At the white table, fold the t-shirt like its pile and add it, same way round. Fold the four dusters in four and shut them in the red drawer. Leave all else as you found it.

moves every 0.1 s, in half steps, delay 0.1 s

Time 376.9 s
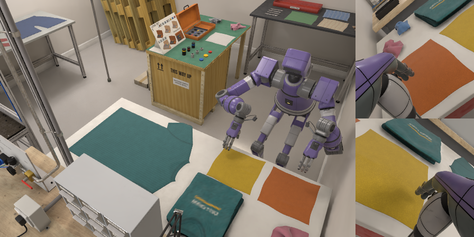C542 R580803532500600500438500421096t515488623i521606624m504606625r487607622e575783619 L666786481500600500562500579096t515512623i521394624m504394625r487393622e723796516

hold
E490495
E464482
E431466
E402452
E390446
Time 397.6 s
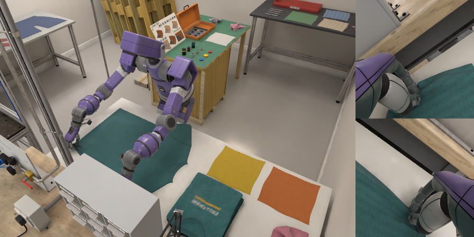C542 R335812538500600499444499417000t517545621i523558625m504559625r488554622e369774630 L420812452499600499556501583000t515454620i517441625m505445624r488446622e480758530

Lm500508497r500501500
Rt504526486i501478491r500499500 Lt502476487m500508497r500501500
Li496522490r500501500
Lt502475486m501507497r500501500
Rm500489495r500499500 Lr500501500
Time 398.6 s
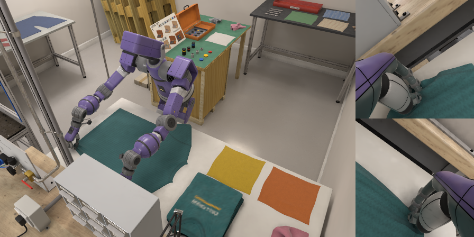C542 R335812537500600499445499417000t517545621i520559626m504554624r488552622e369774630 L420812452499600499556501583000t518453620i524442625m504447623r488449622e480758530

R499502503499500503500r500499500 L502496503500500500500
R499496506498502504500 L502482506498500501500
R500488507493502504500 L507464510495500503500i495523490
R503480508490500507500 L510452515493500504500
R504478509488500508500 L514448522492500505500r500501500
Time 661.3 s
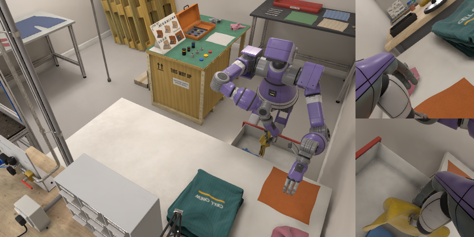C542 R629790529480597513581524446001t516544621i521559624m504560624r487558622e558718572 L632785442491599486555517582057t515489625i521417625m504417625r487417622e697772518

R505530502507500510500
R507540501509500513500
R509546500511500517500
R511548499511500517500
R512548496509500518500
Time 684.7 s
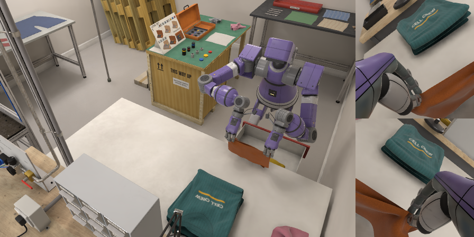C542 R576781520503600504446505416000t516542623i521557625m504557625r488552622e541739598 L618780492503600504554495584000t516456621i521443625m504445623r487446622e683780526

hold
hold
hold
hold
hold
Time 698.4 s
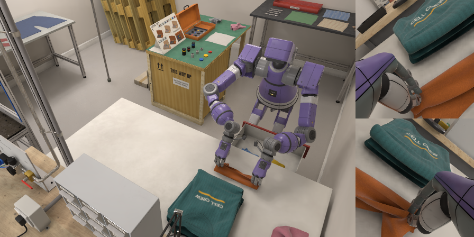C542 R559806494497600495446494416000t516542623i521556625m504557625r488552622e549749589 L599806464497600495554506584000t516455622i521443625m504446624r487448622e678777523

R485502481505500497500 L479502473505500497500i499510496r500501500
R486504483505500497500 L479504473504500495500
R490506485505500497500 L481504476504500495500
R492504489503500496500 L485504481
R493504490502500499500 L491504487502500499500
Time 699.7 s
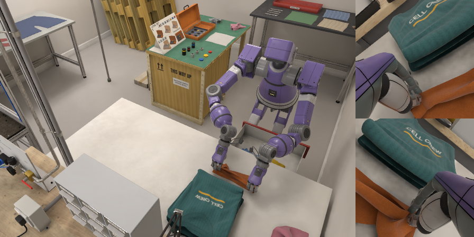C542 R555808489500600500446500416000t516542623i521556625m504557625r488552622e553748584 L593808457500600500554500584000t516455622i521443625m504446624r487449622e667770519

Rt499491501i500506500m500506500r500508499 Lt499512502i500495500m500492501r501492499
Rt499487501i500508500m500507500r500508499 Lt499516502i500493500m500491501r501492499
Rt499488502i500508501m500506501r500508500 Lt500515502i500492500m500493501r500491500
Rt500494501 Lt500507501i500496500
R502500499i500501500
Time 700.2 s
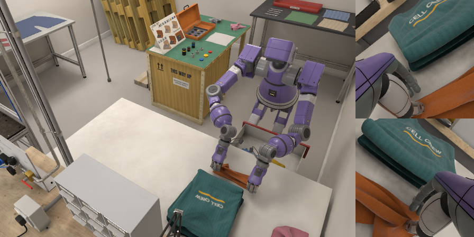C542 R555808489500600500446500416021t515529624i521565625m504565625r488564621e553748584 L593808457500600500554500584021t515471624i521435625m504436625r488436621e667770519

hold
R499494498t500498500i500502500m500502500r500503500e497490499 L499494498t500502500i500498500m500498500r500498500
R498482496 L497480495
R498468496t500495500i500505500m500505500r500505500 L495468496t500504500i500495500m500495500r500496500
R499458498r500504500 L497458499t500504500r500496500
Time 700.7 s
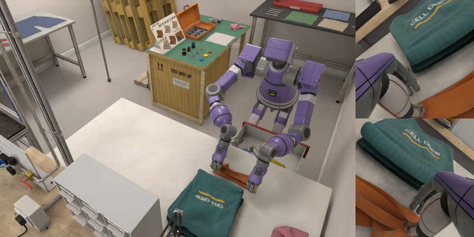C542 R555804489500600500446500416026t515526624i521567625m504567625r488568621e552745583 L592804456500600500554500584026t515474625i521433625m504433625r487432621e667768518

R501454506t500496500i500504500m500504500r500504500 L506456511500496500500t500504500i500496500m500496500r500496500
R510456522t500496500i500503500m500503500r500503500 L517456527500492500500t500504500i500497500m500496500r500496500
R515464537t500495500i500504500m500504500r500504500 L529466546500490500500t500504500i500496500m500496500r500496500
R521472548i500504500 L536472558500490500500t500504500m500496500r500497500
R524482553m500503500r500503500e473490535 L538482563502490499500i500497500r500498500
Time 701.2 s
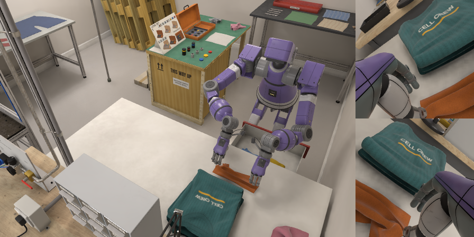C542 R558794496500600500446500416039t515520624i521574625m504574625r488574621e547742589 L598794465500600499549501587038t515480625i521426625m504426625r487426621e672772520

R524494553e476494536 L537494560502492499500
R521500552e479500534 L533500557502492499500r500499500
R521502552e483502532 L531502554502492499500e530520513
R519500544 L525502546502492499500
R515500533 L518502533
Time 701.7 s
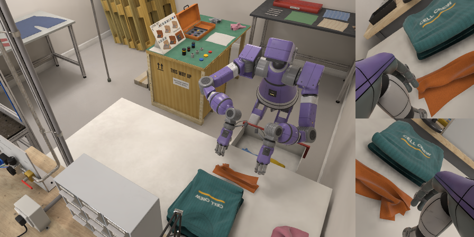C542 R563793509500600500446500416041t515519624i521575625m504575625r488576621e542741596 L606792478499600500542501591041t515481625i521425625m504425625r487425621e680778523

R509502520 L510502522502498499500
R503500510
R501500502
L500500500
hold
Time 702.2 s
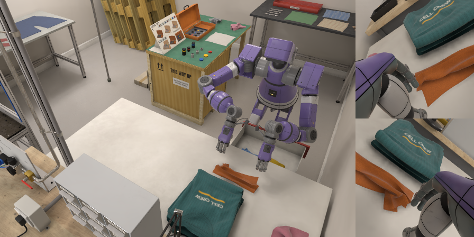C542 R565793512500600500445500416041t515519624i521575625m504575625r488576621e541742600 L608793482500600500541500591041t515481625i521425625m504425625r487424621e682779525

hold
R501504493500498500500 L497504495
R503508485500494500500t501501500r500499500 L493510490
R505516475500492500500i500499500m500499500 L488516486500502500500
R505522470500490500500t500502500i500498500m500498500r500498500 L485522485
R504526469500488500500t500504500m500499500 L484526483500504500500
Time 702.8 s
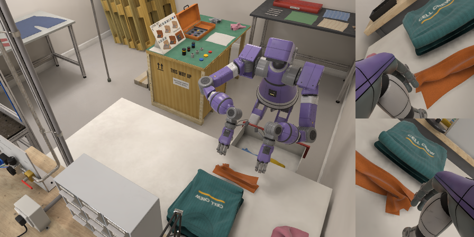C542 R565795509500600500449500414041t515520624i521575625m504575625r488575621e542743597 L606795480500600500541500591041t515481625i521425625m504425625r487424621e681779525

R504530469498488501500t500502500i500498500m500498500r500498500 L486530483
R505532470498488501500t500503500i500498500 L487532484498504501500
R503534476500488500500t500507499i500496500m500497500r500498500 L491534487498504501500
R504534482500488500500t500501500i500499500m500499500r500499500 L493536490
R503536485500490500500t500498500e510510490 L494538492500502500500
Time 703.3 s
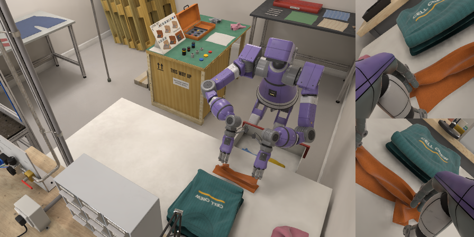C542 R566803501500600500459500409032t515524624i521571625m504572625r488573621e546746592 L603803476500600500544500590041t515481625i521425625m504425625r487424621e679780525

R502536487e510510490 L494536494
R502534490e511514492 L496534493
R502530495e509514495 L498528496
R501520497 L499518498
R500512500 L500512500
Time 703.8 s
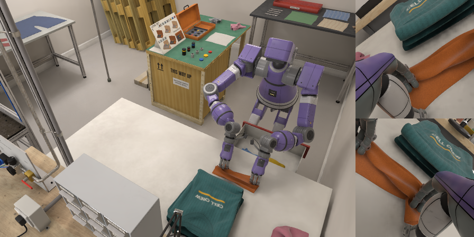C542 R567812498500600500463500407034t515523624i521571625m504571625r488572621e549749590 L601812474500600500545500589041t515481625i521425625m504425625r487424621e679781527

hold
Ri500502501
Lm500498501
Rt500501500i500500501m500500501r500498500 Lt500498500i500501501m500501501r500502500
R500510500502500499500t500504500i500499500r500494500 L500510500t501495499i500501500m500500501r500506500
Rt500501500i500498500m500499500r500498500 L499510498t501490499i500503500m500502500
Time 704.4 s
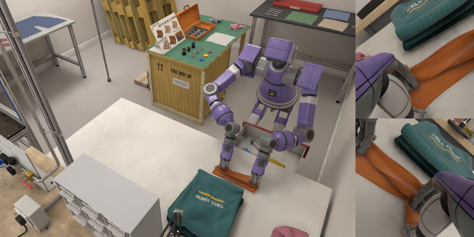C542 R567812498500600499463499407031t515524624i521569625m504570625r488570621e549750590 L601812474499600499545501589038t515479624i521427625m504427625r487427621e679781527

R500510500t500502500r500496500 L499512498t501486497i500507499m500503499r500505500
R500510500t500506499i500496500m500498500r500496500 L499510498t500501500i500501500m500501500r500501500
R500510500t500500501i500501500m500500501r500498500 Lt499504501m500499501r500502500
R500510500t500504499i500498499m500500501r500497500 L500510500t500499500i500502500m500500501
R500510500t501509498i500494499m500498500 L499510498t501489498i500506499m500502500
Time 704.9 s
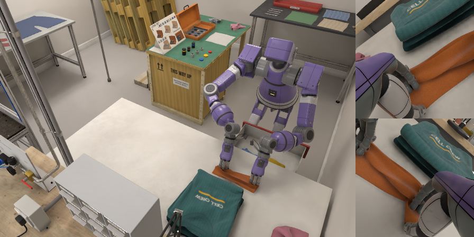C542 R567812497500600499463499407026t515527624i520567625m504568625r488565621e549750590 L601812473499600499545501589030t515474624i521429625m504429624r487432621e679781527

Rt501517495i500491498m500496499r500497500 Lt501485496i500508499m501503500r500501500
R500508500t501513496 L499510498t501488497i500508499m501503500r500502500
R500508500t501508498i500494499m500497500r500498500 Lt500492498i500506499m500503500r500503500
Ri500496499r500498500 L500508500i500505499m500503500r500503500
R498506501t500503499m500498500r500498500 L500508500t500497499r500503500
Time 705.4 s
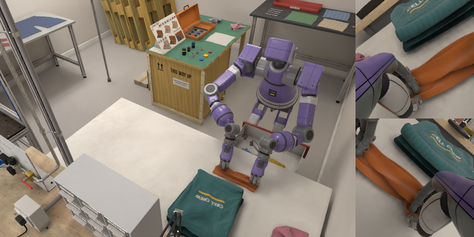C542 R567812497500600499463499407005t516541620i520559623m504563623r488562621e549750589 L600812472499600499545501589007t516458620i521438623m504435623r487435621e678781527

R497506499t500504499i500495499m500498500r500498500 L502508499t500497500i500504500m500502501r500503500
Rr500498500 L500508500
R500506500t501505499m500498501 L499508498t500497500i500503500m500502501r500502500
R500506500i500495499r500498500 Lt500497499i500504499m500502500r500503500
R499506498t501506498m500498500 L499508498t500497499m500502500r500503500
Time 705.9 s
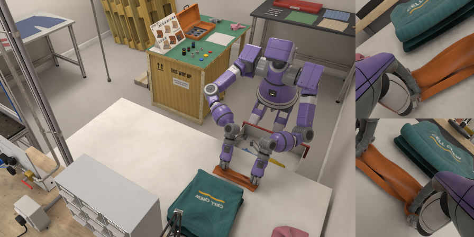C542 R566812496500600499463499407002t516542621i521558624m504560623r488559621e549750589 L600812472500600499545501589000t516454620i521442623m504439623r487438621e678780527

Ri500494499m500498500r500498500 Lt500497499i500503499m500502500r500503500
Rt501507498 L500508500
R499508498i500494498m500498500 L499508498
Rt501508497r500499500 Lt501496499i499503500
Ri499493498r500499500 Lm500500501
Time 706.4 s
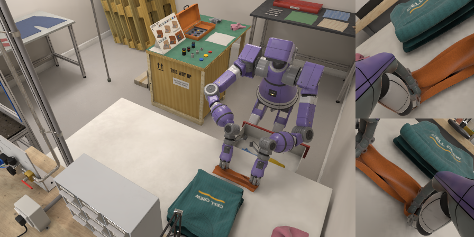C542 R566812496500600499463499407001t516542622i521557624m504558623r488556621e550750588 L600812471500600499545501589000t516454620i521444623m504442623r487442621e677780526

Lm500500501r500501500
Lt501495498i500503499m500501500r500502500
R499508503t501509497m500498500r500499500 Li500504499m500501500
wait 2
Rr500499500 L503508501t501494498
Rt501510497i500492498
Lm500501500
Rm501498499 L504508503r500501500
Rt501511496i500491497m501497499r500499500 L503508505t501496498r500500501
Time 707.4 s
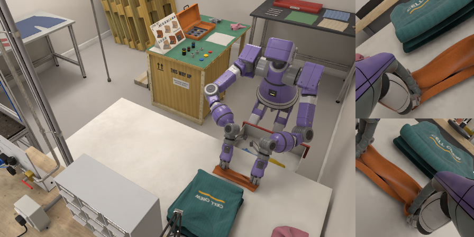C542 R566812496500600499463499407001t516541622i521557625m504557624r488554621e550750589 L600812471499600499545501589000t516454621i521444623m504443623r487444621e677780526

L504508507t500503501i500501500m500498501r500498500
L504508507t500514503i500494501m500494502r500493500
Rr500499500 L506508506t500516504i500492502m500493502r500492500
L506508506t500516503i500491502m500492502r500493500
L506508506t499516502i501489502m499490502r500494500
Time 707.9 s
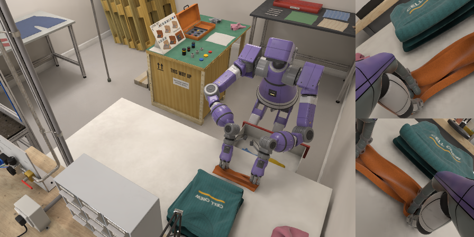C542 R566812496500600499463499407000t516541622i521557625m504557624r488553621e550750589 L600812473499600499545501589011t516466624i521440624m504439624r487437622e678781527

L505508504t499507500i501489501m499491501
L505508504t500505500i501486501m499488501r500494500
L503504505t500501500m500491501r500497500
L504496507
L504488507t500499500i500497500m500498501r500501500
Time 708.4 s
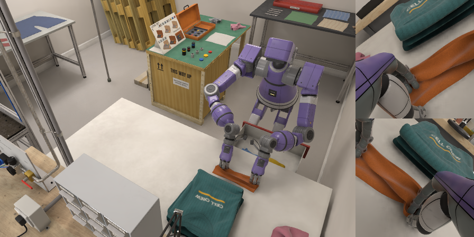C542 R566812496500600499463499407000t516541622i521556625m504557624r488553621e550750589 L601812475500600500545501589036t515477625i522425626m504426625r487430622e679781528

L506482508i500502500m500502501
Rm500497499 L503484505i499506500m500505500
Lm500505499
L500498500i500504500
L500500500
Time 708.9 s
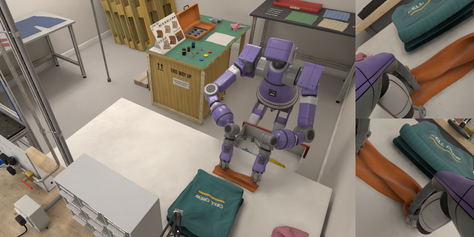C542 R566812496500600499463499407000t516541622i521556625m504557624r488553621e550750589 L602809476500600500545500589031t515476624i521430626m504430625r487431622e680781527

Lm500501500
L498506496t500499500i500502500m501500500r500502500
L495516491t500494499i500504499m500501500
L495520491t500498500i500502500m500502500
L497518495t500496499i500503499
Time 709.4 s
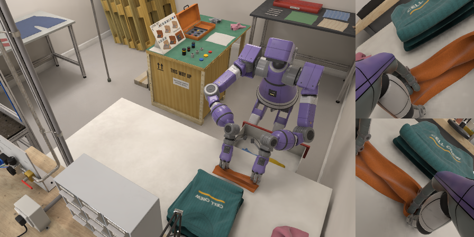C542 R566812496500600499463499407000t516541622i521556625m504557624r488553621e550750589 L602811475500600500545500589025t515472624i521434625m504432625r487433622e679781527

L499514498t501491498i500505499m500503499
L500512500t500501500i500499500m500501500
L500510500
Li500496501
Lm500499501
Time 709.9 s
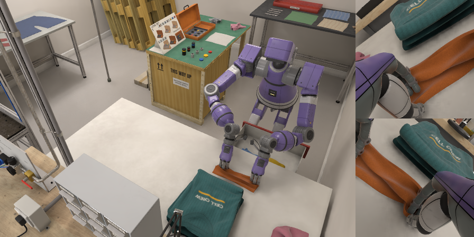C542 R566812496500600499463499407000t516541622i521557625m504557624r488553621e550750589 L601812474500600499545501589023t515473624i521435625m504434625r487433622e679782528

Li500495501
hold
Lt500499500i500498501r500504500
Lt501493499i500502500m500501500r500505500
Lt501487497i500505499m500503499
Lt500500501i500499500m500500501r500501500
Lt500499500i500501500m500501500r500502500
Lt500494498i500504499m500503499r500503500
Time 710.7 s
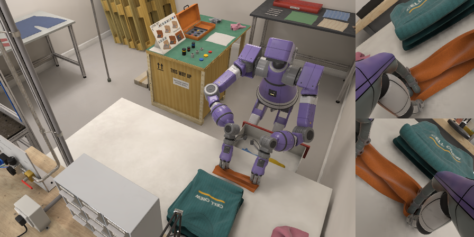C542 R566812496500600499463499407000t516541622i521557625m504557624r488553621e550750589 L601812474500600499545501589015t515466623i521437624m504436624r487437622e679782528

Lt501487496i500507499m500504499
Lt501490497
L500508500t501494498i500504499m500503500r500501500
Lt500495499i500504499r500502500
Lm500502500
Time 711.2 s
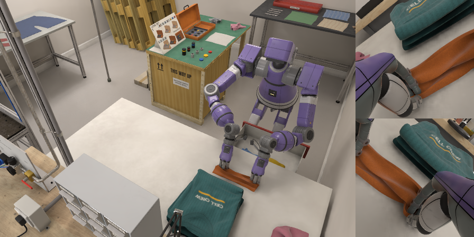C542 R566812496500600499463499407000t516541622i521557625m504557624r488553621e550750589 L601812474500600499545501589001t516458621i521442623m504440624r487441622e679782528

Lt500494498i499505499m500502500r500502500
Lt500493498m500503500r500502500
Li500506499
L502508499m500503499
Lt501492497i500507498m500503499r500502500
Lt501491497m500503499
hold
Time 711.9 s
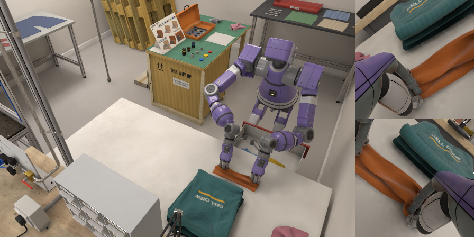C542 R566812496500600499463499407000t516541622i521557625m504557624r488553621e550750589 L601812474500600499545501589000t516458622i521443624m504443624r487445622e679782528

Lr500501500
Li499508498
hold
Lm500503499
Lt501490496r500501500
hold
Lt501489496i500508497
L502510499
hold
R501506502 L500506500m501503499
R500498500 L500498500
R500490500 L500490500
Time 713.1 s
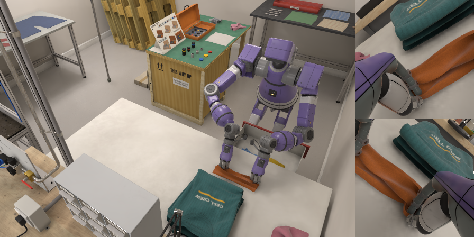C542 R566812496500600500463500407000t516541622i521557625m504556624r488553621e550750589 L601812474500600500545500589000t516458622i521443625m504444624r488447622e679781527

R500484500 L500482500
R501480502 L500480500r500501500
R500480500m500497499 L500480500
R498480501 L502480499e504490491
R500480504498502501500 L504478503498502501500
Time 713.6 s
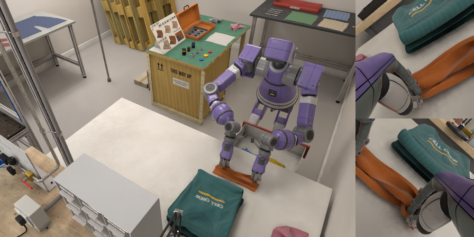C542 R566807496500600500463500407000t516541622i521557625m504556624r488553621e549748589 L601807474500600500545500589000t516458622i521443625m504445624r488448622e678781527

R500472509498504501500 L506472506498504501500
R501464515496506502500 L507464510498504501500
R502454517495506503500 L509454509496504502500
R503450519496506502500e482476514 L513450511495506503500
R503444519496508502500e483472511 L513446511495506503500
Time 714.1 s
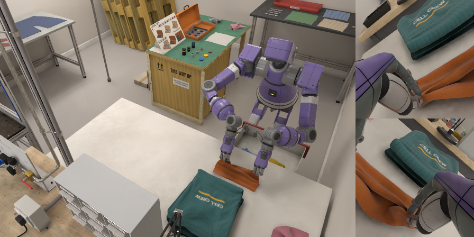C542 R566798499498600497459496409000t516541622i521557625m504556624r488553621e546745592 L603797476498600497548503588000t516458622i521443625m504445624r488448622e681779524

R503446519496506502500e486476512 L513446511496504502500
R501446520496506502500e487478514 L511446512496502502500
R502446521496506502500e487478514 L512446514495502503500
R502446521495506503500e488478511 L512446514495504503500
R504446520495506503500 L512446514496504502500
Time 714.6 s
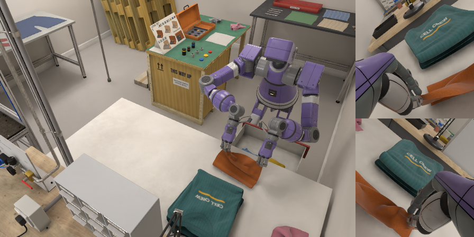C542 R567783504496600492453491412000t516541622i521557625m504556624r488553621e542738595 L607783479495600492551509586000t516458622i521443625m504445624r488448622e683776522

R504446520496504502500 L511448512496502502500
R506448520496504502500 L511446512496502502500
R506450520496506502500 L512446514496502502500
R508450519498506501500 L512444514496502502500
R508452519499504503500e495474503 L512446514498504501500
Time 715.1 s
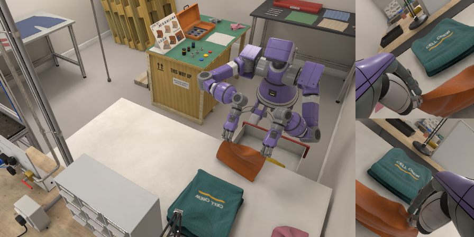C542 R568768510493599488449486415000t516541622i522557625m504556624r488553621e540733598 L610768483493599488553514584000t516458622i521443625m504445624r488448622e683773518

R508450519497504504500e495470503 L512444514498504501500
R508454519496506502500 L510448515498502501500
R509456518 L510450515498502501500
R508464514498504501500 L508460511498502501500e496476484
R506474511 L507468510e503476485
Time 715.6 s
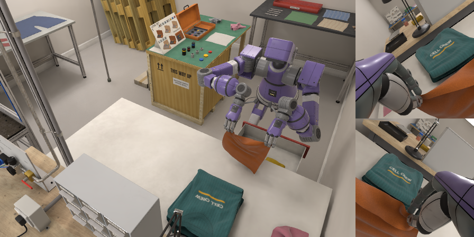C542 R571755515491599486446483418000t516541622i522557625m504556624r488553621e539726598 L613753487491599486555517582000t516458622i521443625m504445624r488448622e680766513

R504484507 L505482504498500501500e505484488
L501494502
R500500500
hold
hold
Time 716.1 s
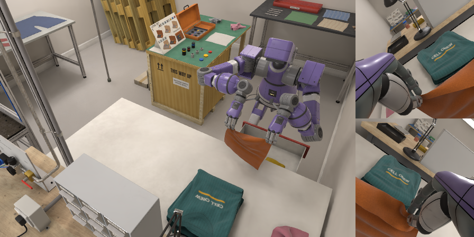C542 R571753516491599485445483418000t516541622i522557625m504556624r488553621e539725598 L613750487490598485555518582000t516458622i521443625m504445624r488448622e680764512

hold
hold
hold
hold
hold
